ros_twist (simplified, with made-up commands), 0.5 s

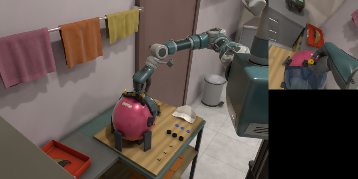R 435 -270 1087, 1 1 -100, 70 72 1, 7, tips 15 30 125, 16 60 126, 6 44 72, -10 41 64, -22 40 58. Base. Camera 330 646 1639, 14 -86 -50, -99 -16 0

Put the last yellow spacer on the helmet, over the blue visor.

twist: {linear: {x: 0.001, y: 0.000, z: -0.047}, angular: {x: 0.00, y: 0.00, z: 0.00}}
gripper: {position: 0.004}
thumb: {thumb_x: 0.000, thumb_y: 0.000, thumb_z: 0.000}
index: {index_x: 0.000, index_y: 0.000, index_z: 0.000}
middle: {middle_x: 0.000, middle_y: 0.000, middle_z: 0.000}
ring: {ring_x: 0.000, ring_y: 0.000, ring_z: 0.000}
little: {little_x: 0.000, little_y: 0.000, little_z: 0.000}
cmd_vel: {linear: {x: 0.000, y: 0.000}, angular: {z: 0.000}}
